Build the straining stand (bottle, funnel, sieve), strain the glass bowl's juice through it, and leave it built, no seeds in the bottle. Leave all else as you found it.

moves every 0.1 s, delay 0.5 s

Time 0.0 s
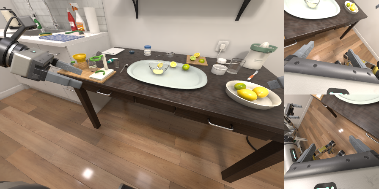C539 R569529294434568533572542555110e626541227 L450541323574560528544487411110e381561266 E517539

hold
R500499500 L500499500
R500495500e500495500 L500495500e500495500
R500490500e500489500 L500489500e500489500
R500485500e500484499 L500485500e500485500
R500481500e500482501 L500481500e500481500
R500476500e500479502 L500476500e499477501
R500475500e500478502 L500475500e499476502
R500478500e500479501 L500478500e500479501
R500479500e500479501 L500479500e500479500
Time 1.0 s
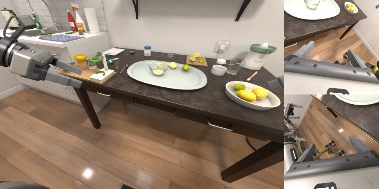C539 R569529294434568533572542555110e626539227 L450541323574560528544488411110e381560266 E517539

R500479500e500479500 L500479500e500479500
R500480500e500480500 L500481500e500480499
R500480500e500480500 L500480500e500480500
R500481500e500480500 L500480500e500481500
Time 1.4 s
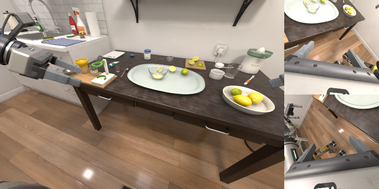C539 R569527294434568533572542555110e625539228 L450540323574560528544488411110e380558267 E517539

R500481500e500480499 L500481500e500481500
R500482500e500481499 L500482500e500482499
R500480500e500480500 L500480500e500480500
R500480500e500480500 L500480500e500480500
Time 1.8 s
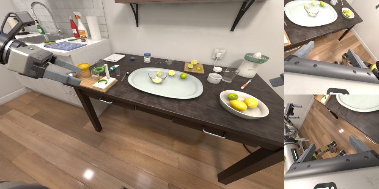C539 R569527294434568533572542555110e625539228 L450540323574561528544487411110e380558267 E517539

R500479500e500480501 L500480500e500480500
R500481500e500481500 L500481500e500481500
R500482500e500481499 L500482500e500482500
R500482500e500482500 L500481500e500481500
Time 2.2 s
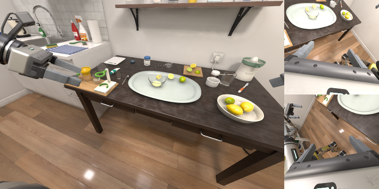C539 R569528294434568533572542555110e625539227 L450540323574560528544487411110e380558267 E517539

R500480500e500481500 L500481500e500481500
R500481500e500481500 L500481500e500481500
R500481500e500481500 L500481500e500482500
R500482500e500482500 L500482500e500482500
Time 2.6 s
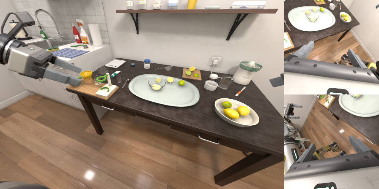C539 R569527294434568533572542555110e625539227 L450540323574560528544487411110e380558267 E517539

R500483500e500483499 L500483500e501483499
R500483500e500481498 L500483500e501483498
R500485500e501480496 L500485500e501483497
R500489500e501485497 L500489500e501488498
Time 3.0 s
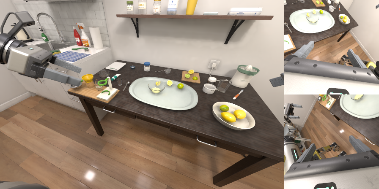C539 R569527294434568533572542555110e625539228 L450539323574560528544487411110e380558267 E517539

R500493500e500492499 L500493500e501493500
hold
hold
hold
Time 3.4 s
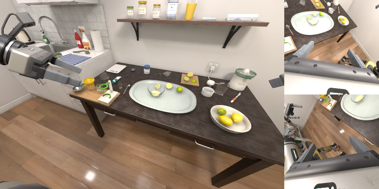C539 R569528294434568533572542555110e625539227 L450541323574560528544487411110e380559266 E517539

hold
hold
R500500500 B500500502
B500500511
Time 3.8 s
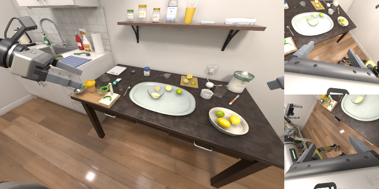C539 R569529294434568533572542555110e626541226 L450542323574561528544487411110e381561266 E517539

B500500524
L499500500 B500500538
R499500501 B500500550
L499500500 B500500559
R499499500 B500500567
R499499500 B500500572
